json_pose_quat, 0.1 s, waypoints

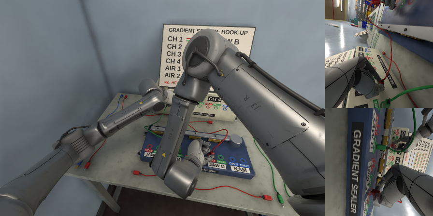R 434 -201 68, 19 -85 -50, 98 18 7, 1, tips 17 38 134, 19 62 135, 7 49 67, -11 47 60. L 708 -71 102, 63 -11 -77, 16 99 0, 0, tips 17 -41 133, 17 -64 134, 7 -49 68, -11 -47 60. Base. Head 0 41. Camera 137 1 585, 75 0 -66, 0 -100 0
{"right": {"position": [0.434, -0.201, 0.068], "rotation": [0.402, 0.569, 0.653, -0.298], "gripper": 0.001, "thumb": [0.017, 0.038, 0.134], "index": [0.019, 0.062, 0.135], "middle": [0.007, 0.049, 0.067], "ring": [-0.011, 0.047, 0.060]}, "left": {"position": [0.708, -0.071, 0.102], "rotation": [0.340, 0.075, 0.937, -0.030], "gripper": 0.000, "thumb": [0.017, -0.041, 0.133], "index": [0.017, -0.064, 0.134], "middle": [0.007, -0.049, 0.068], "ring": [-0.011, -0.047, 0.060]}, "base": [0.000, 0.000, 0.000], "head": [-0.001, 0.721]}

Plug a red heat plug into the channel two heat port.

{"right": {"position": [0.434, -0.202, 0.062], "rotation": [0.398, 0.569, 0.655, -0.298], "thumb": [0.026, 0.072, 0.118], "index": [0.025, 0.029, 0.117], "middle": [0.007, 0.049, 0.066]}, "left": {"position": [0.715, -0.071, 0.102], "rotation": [0.341, 0.080, 0.936, -0.029], "thumb": [0.020, -0.079, 0.112], "index": [0.027, -0.021, 0.107], "middle": [0.007, -0.048, 0.069]}, "base": [0.001, 0.001, 0.000]}
